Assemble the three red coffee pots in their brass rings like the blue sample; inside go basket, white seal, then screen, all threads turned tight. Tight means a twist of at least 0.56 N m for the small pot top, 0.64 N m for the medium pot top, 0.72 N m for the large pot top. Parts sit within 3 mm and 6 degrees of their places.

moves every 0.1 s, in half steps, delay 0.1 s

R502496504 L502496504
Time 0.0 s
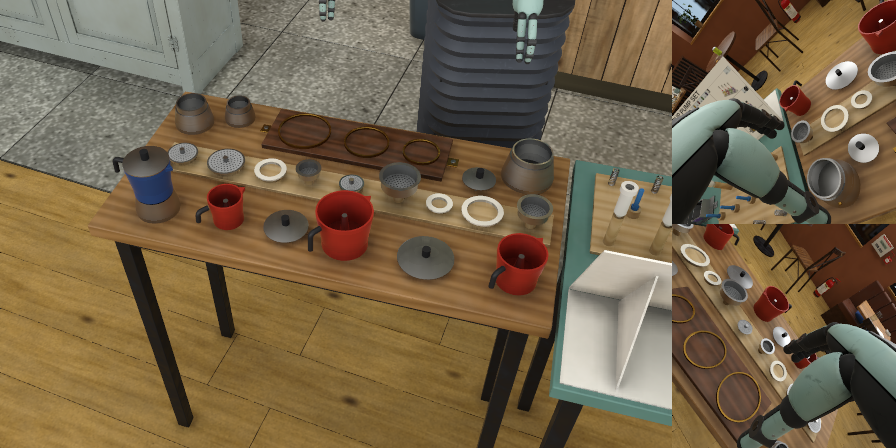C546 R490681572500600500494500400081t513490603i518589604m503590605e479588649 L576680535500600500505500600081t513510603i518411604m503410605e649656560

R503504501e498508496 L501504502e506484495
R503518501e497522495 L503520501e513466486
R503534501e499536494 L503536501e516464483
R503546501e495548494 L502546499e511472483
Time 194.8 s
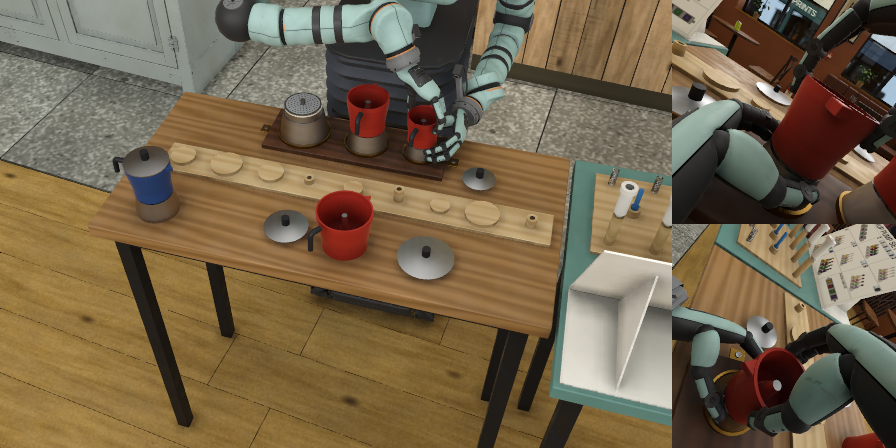C546 R536722533500600501546501411057t514506604i518575605m504575605e449682561 L537737533407520470469500595052t513492605i518429605m504426605e597729637

R500498500500602500500
R501498502500602500500
R500498500498600501500
R500496500499592502500e580440481
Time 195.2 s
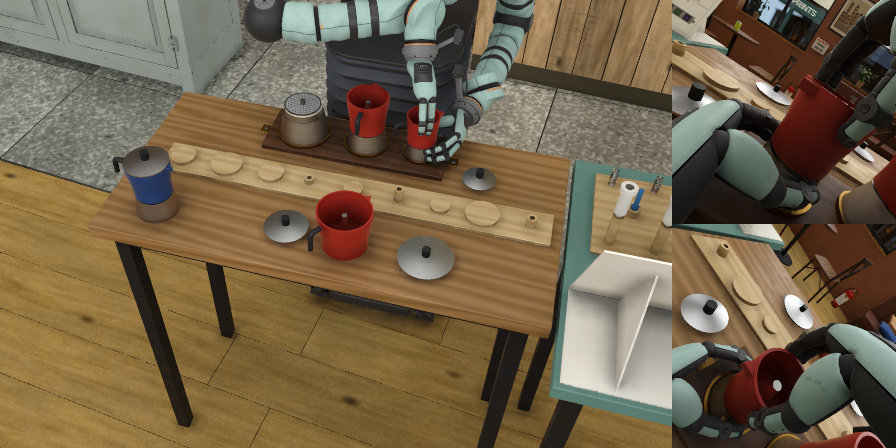C546 R536722533501600500472501404056t514506604i518574605m504575605e465679557 L537737533407520470469500595052t513493605i519429605m504426605e597729637

R499496502499558502500
R498496501
hold
Ri499480498m500488499
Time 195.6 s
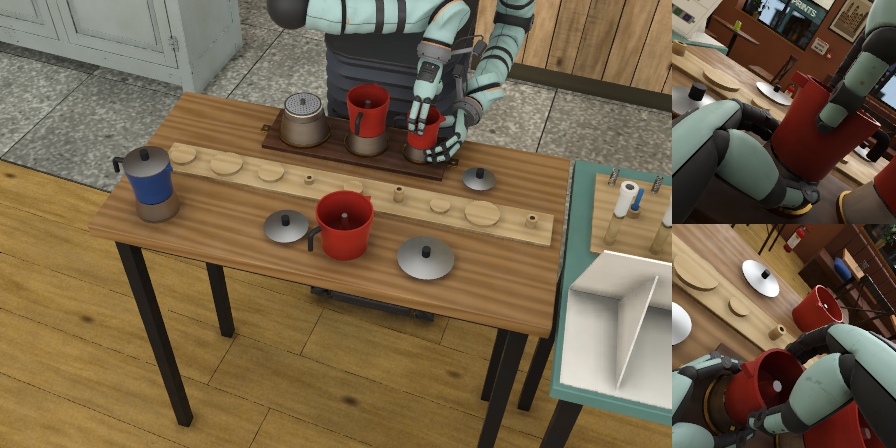C546 R536722533500600500456500410056t514506604i518574605m504575605e472672556 L537737533407520470469500595052t513493605i519429605m504426605e597729637

Rt501524497i499485499m500491499
Rt500508500i500495500m500497500
R499496502t500499500i500501500m500501500
Rt500499500
Rt500499500i500502500m500502500
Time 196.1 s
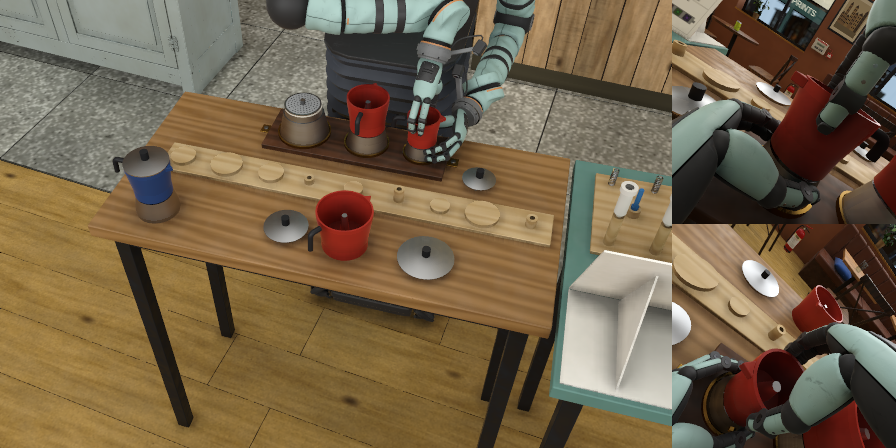C546 R536722533500600500456500410061t514502604i519576605m504576605e472672556 L537737533407520470469500595052t513493605i519429605m504426605e597729637

Rt500499500i499502500m500503500
Rt500495500i499506500m500506500
Rt499490499i499507500m500509500
Rt499493500i500506500m500505500
Rt499497500i500502500m500501500
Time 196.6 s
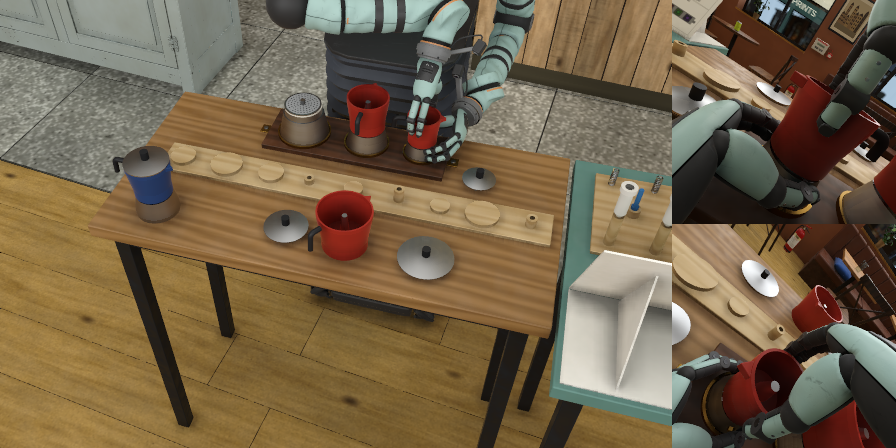C546 R536722533500600500456500410078t513494604i518584605m504584605e472672556 L537737533407520470469500595052t513493605i519429605m504426605e597729637

Rm500499500
Rt500502500i500499500
hold
R499496502
R499492502
R501474502e500468494
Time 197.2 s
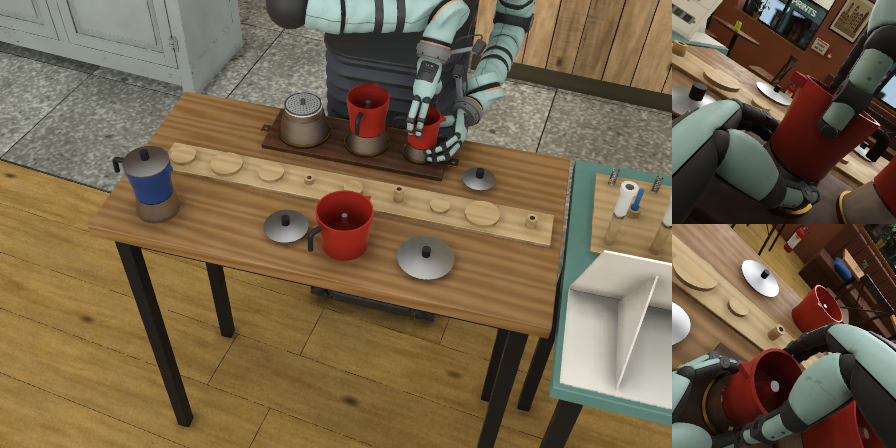C546 R536721533500600500456500410075t513496604i518583606m504583605e472671556 L537737533407520470469500595052t513493605i519429605m504426605e597729637

R501458502502494499500e496450493
R501468502502458499500e463502500
R499488502500420500500e429562512
R495498504500404500500e416576520
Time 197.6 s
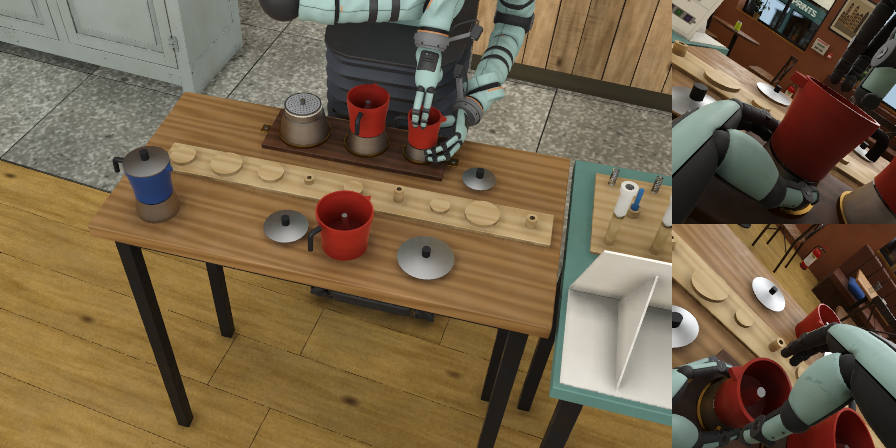C546 R537716533500600501486501401075t513496604i518583605m504583605e465672556 L537737533407520470469500595052t513493605i518429605m504426605e597729637

R495498504499400498500
R499498502499400498500
R499498502499400498500
R498498501499400498500
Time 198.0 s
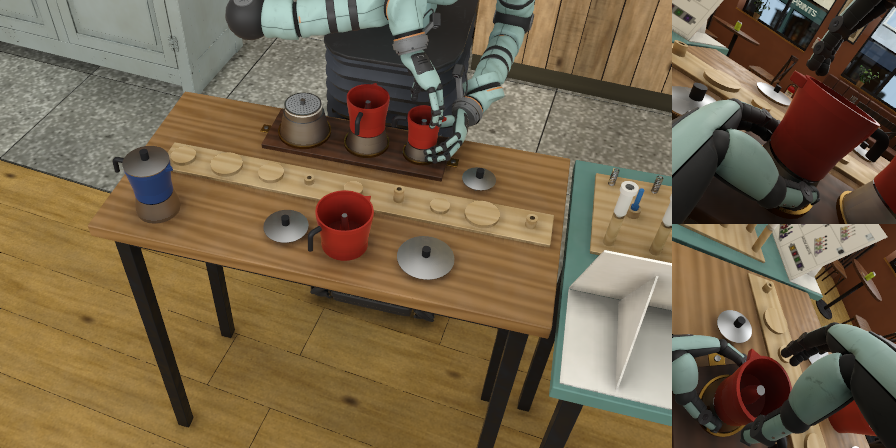C546 R536716533499600501566501425075t513496604i518583605m504583605e449681560 L537737533407520470469500595052t513493605i518429605m504426605e597729637

R498498501499400498500
R498498501499400498500
R498498501501400498500e508510500
R498498501502400499500
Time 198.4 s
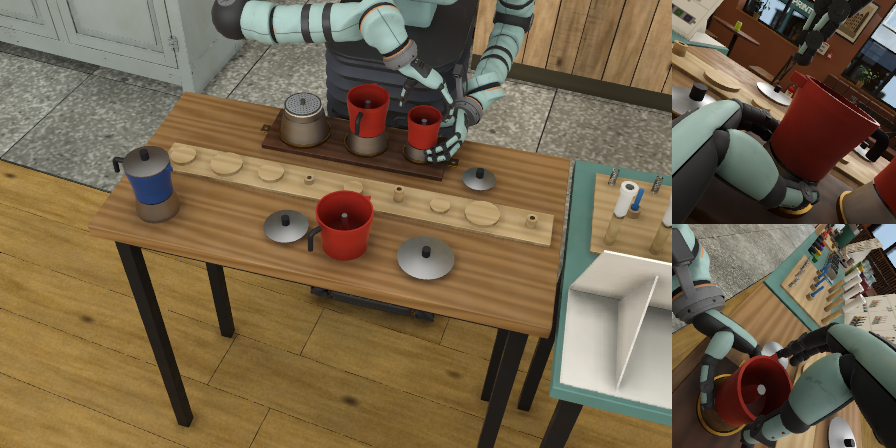C546 R536716533499600500598501481075t513496604i518583605m504583605e446682562 L537737533407520470469500595052t513493605i518429605m504426605e597729637

R500498500502400499500 Lt501469493i498520497m501512499
R500496500501400498500
R501498502501400498500
R501498502500400500500
